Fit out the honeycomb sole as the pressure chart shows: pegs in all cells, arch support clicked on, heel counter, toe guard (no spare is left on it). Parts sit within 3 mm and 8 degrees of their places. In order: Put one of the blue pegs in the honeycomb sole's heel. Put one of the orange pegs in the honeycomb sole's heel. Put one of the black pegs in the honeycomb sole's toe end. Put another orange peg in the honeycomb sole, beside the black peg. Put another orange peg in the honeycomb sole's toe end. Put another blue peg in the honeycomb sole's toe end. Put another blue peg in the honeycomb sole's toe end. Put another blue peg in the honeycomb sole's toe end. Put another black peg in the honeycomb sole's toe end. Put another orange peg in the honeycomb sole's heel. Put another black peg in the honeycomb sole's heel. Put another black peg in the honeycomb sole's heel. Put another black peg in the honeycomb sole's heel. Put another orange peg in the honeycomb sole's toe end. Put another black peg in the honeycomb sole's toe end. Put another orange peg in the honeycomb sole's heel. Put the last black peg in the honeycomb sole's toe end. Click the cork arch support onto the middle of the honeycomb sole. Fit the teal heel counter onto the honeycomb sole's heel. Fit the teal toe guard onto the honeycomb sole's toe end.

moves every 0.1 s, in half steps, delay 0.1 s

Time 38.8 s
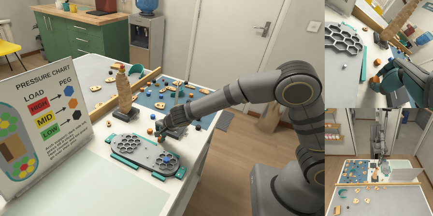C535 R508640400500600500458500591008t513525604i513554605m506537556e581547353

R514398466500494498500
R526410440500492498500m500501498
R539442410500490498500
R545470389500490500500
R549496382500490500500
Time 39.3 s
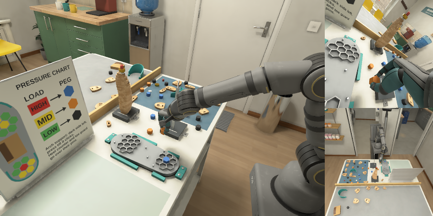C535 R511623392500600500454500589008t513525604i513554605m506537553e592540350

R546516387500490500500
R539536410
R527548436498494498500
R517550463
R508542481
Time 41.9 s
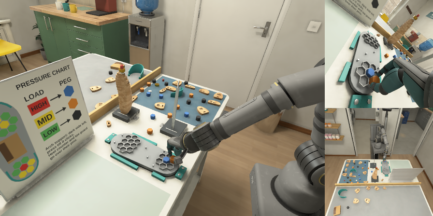C535 R519635370500600500447500585009t513524604i513554605m506538553e596538345

hold
hold
hold
hold
Rt500505499i501495499
Rt500501500i500499500
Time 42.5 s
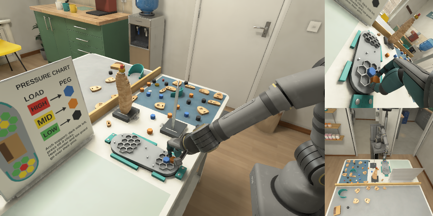C535 R519636370500600500447500585009t513524604i513554605m506538553e595539345

Rt500499500i500501500
Rt500498500i500502500
Rt500498500i500502500
Rt500497500i500503500
Rt500495500i500505500m500499504
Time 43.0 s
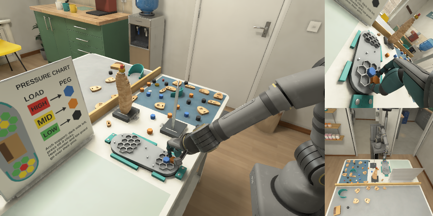C535 R519636370500600500447500585013t513522604i513556605m506538553e595539345

Rt500495500i500505500m500499506
Ri500504500m499499507
Rm499500505
Rm500500504
hold
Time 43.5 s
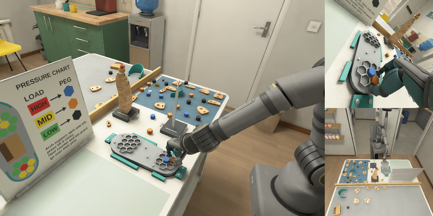C535 R519636370500600500447500585020t513517604i513562605m505536560e595539345

Rt500499500
hold
R498490502
R495472503
R482450508500494500500
R461432518500484500500
R443430526500476500500
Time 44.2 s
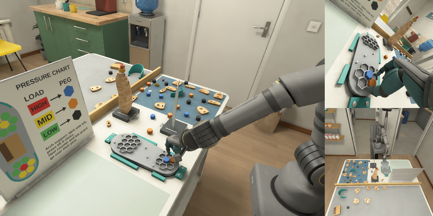C535 R518632370500600500446500584021t512516604i513562605m506536562e597538345

R434440530500470500500
R436456529500474502500
R448470523500482502500
R464482516
hold
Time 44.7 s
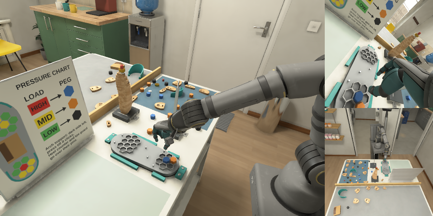C535 R507622375500600500434500575021t512516604i513562605m506536562e595539347

R490496506500498500500
hold
hold
hold
hold
B499503497
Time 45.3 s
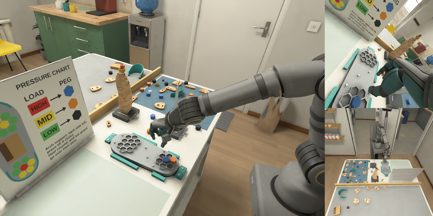C535 R505621376500600500433500574021t512516604i513562605m506536562e594539348

B496510487
R500500498 B492520473
B489530459
B486539447
B483547438
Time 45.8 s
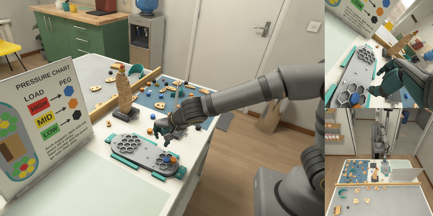C535 R509621377500600500438500579021t512516604i513562605m506536562e595539342

B481552431
B481556426
B481557425
B481555427
B482551431
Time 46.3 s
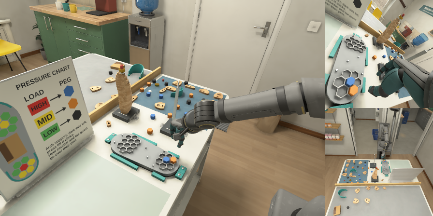C535 R522621377500600500460500592021t512516604i513562605m506536562e597539322

B484545439
B487538449
B490529461
B493518475
B496507490
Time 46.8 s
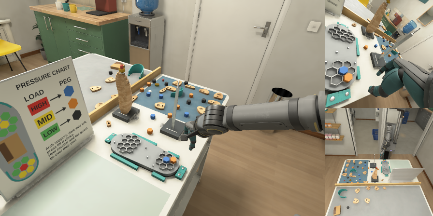C535 R532621376500600500480500598021t512516604i513562605m506536562e594539306

hold
hold
hold
hold
hold
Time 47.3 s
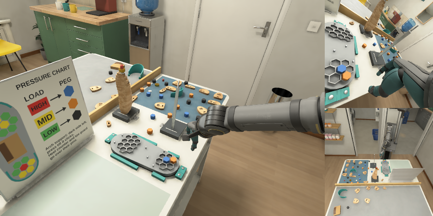C535 R534621376500600500482500598021t512516604i513562605m506536562e594539305

hold
R508500520500498500500
R515500542500494500500
R526500576500484500500
R536500604500472500500
R545500627500462500500
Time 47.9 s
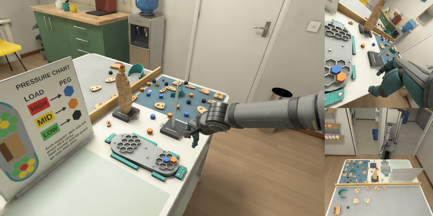C535 R535621380500600500479500598021t512516604i513562605m506536562e594540307

R549498638500456500500
R552498643502454502500
R552502643502454502500
R551516637502454502500
R546532625502456502500
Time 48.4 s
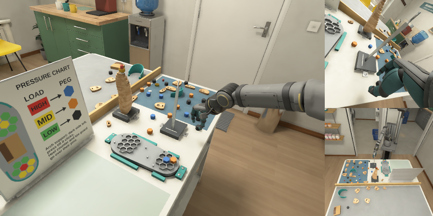C535 R544622406501600499453501588021t512516604i513562605m506536562e599546324

R536552596502464502500
R526564567502474502500
R516562538
R508550518
R503532507
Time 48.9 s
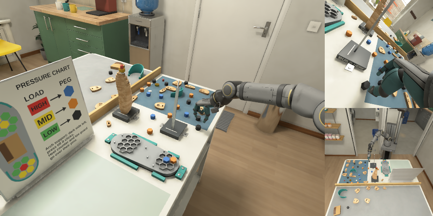C535 R551631424500600499435501576021t512516604i513562605m506536562e606561340

hold
hold
hold
hold
hold
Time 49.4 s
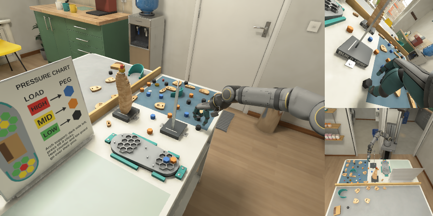C535 R551635425500600500434500575021t512516604i513562605m506536562e606563342

hold
R501512496500498500500
R499524494
R499532494
R499534496t500502500i500498500
R501528496t500508500i500493500
R500520498t500504500i500495500
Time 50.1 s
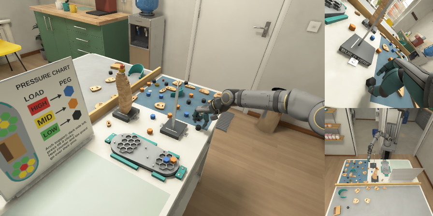C535 R551639424500600500433500575020t512516604i513562605m506536562e606564343

R500512500t500505499i500496499m500500499
Rt500501500i500499500m499500500
R500502500t500503500i500497500
Ri500498501m500500501
Rt500503500i500497500
